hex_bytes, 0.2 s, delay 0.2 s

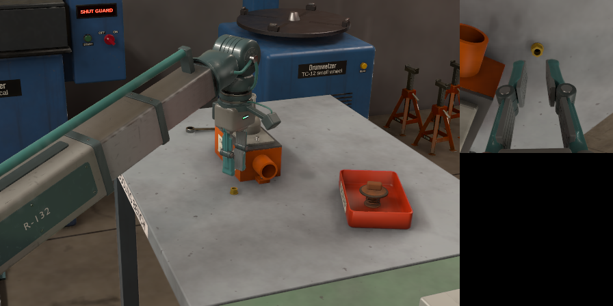R 17 572 1248, 0 100 0, -65 0 -76, 20. Base. Camera 635, 1 40 92, 100 -2 0

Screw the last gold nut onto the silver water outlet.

80D80A8987FD80180FB95800800800
